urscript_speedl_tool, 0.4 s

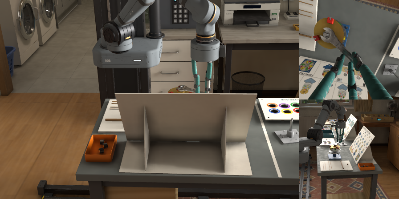R 175 654 1358, 0 100 1, 62 0 79, 30. Base. Camera 1593, -2 45 90, 100 4 0

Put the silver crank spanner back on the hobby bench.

speedl(in_tool([-0.044, 0.014, -0.005, 0.00, 0.00, 0.00]), a=5)
rq_move(254)
set_base([0.000, 0.000, 0.002])
